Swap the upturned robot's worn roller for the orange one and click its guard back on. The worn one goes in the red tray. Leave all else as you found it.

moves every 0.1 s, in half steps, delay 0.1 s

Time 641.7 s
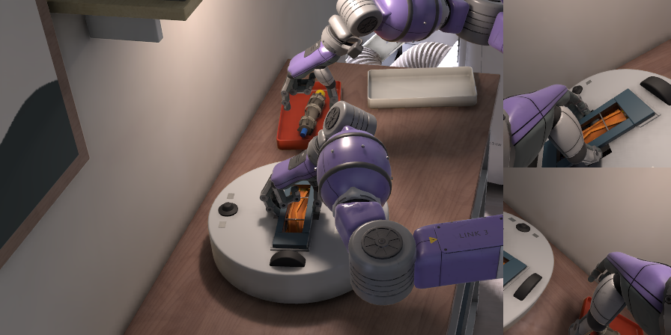C536 R509725613500600500401500517053t515500624i515593625m506543574r490540566e598699639 L498743555500600502599501483054t515488624i524419625m505419625r489457556e528706475

hold
hold
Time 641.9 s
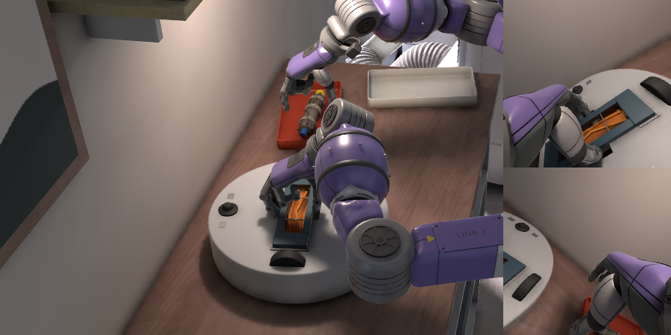C536 R508725614501600500401501517053t515500624i515593625m506543574r490540566e598699639 L498742555501600501599500483055t515489624i524419625m505419625r489457556e528705475

L500492500
Lt502469494i499515498m500515497
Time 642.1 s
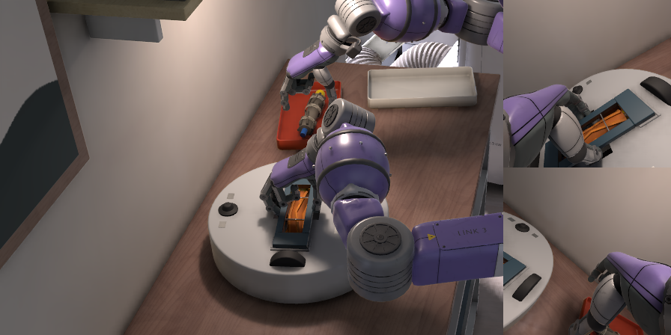C536 R508725614501600500401501517053t515500624i515593625m506543574r490540566e598699639 L498742555500600501599500483055t515488624i524419625m506419625r489457556e528704475

L500496500t500489499i500505499m500505499
L500498500t500501500i500499500m500499500
Lt500501500i500499500m500499500
L500496500t500501500i500498500m500498500
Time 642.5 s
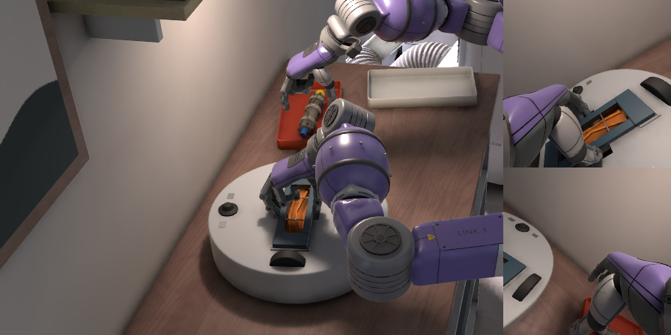C536 R508725613501600500401501517053t515500624i515593625m506543574r490540566e598699639 L498742555500600501599500483057t515490624i524418625m506418625r489457556e528704475

L502486500t500501500i500498500m500498500
L502474500t500505500i500495500m500495500r500501502
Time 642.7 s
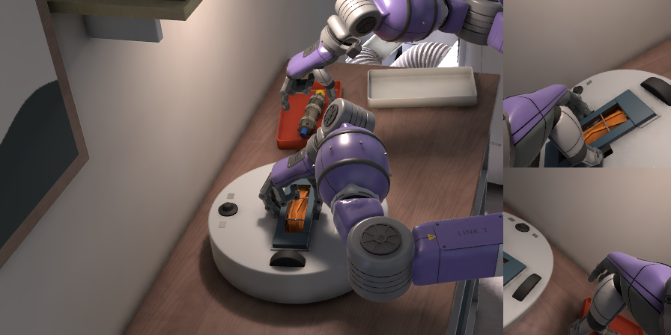C536 R508725613500600500401501517053t515500624i515593625m506543574r490540566e598699639 L498742555500600501599500483060t515492624i524417625m506417626r489457556e528704475

L504466499t500508500i500492500m500492500r500501505
L506462499t500503500i500496500m500496500r501503506
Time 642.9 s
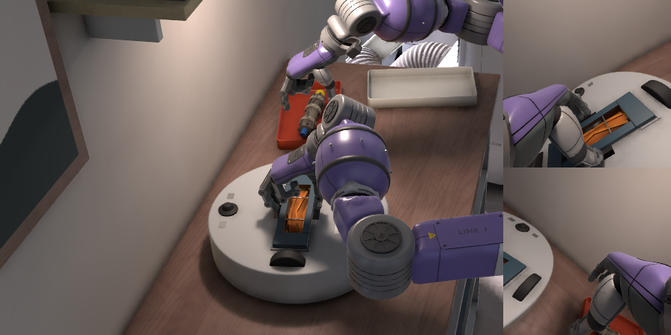C536 R508725613500600500401501517053t515500624i515593625m506543574r490540566e598699639 L498739555500600501599500483063t515493624i524415625m506415625r489457556e528703475

L514450497t500504500i500494500m500493500r501502506
L520436497t500505500i500493500m500493500r500501505
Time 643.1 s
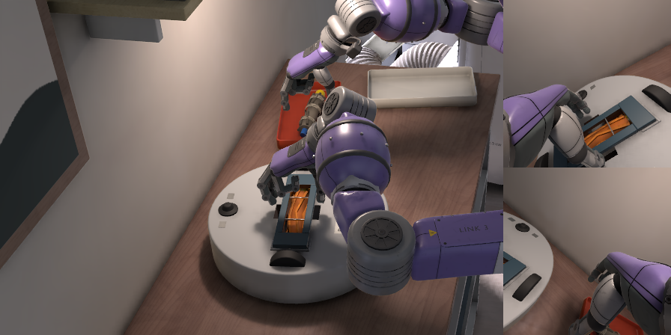C536 R508725613501600500401501517053t515500624i515593625m506543574r490540566e598699639 L499735555500600501599500483072t515497624i524410626m506410626r490459560e528701476

L524430497498500500500i500495500m500495500
L524434497r500500502e504458507
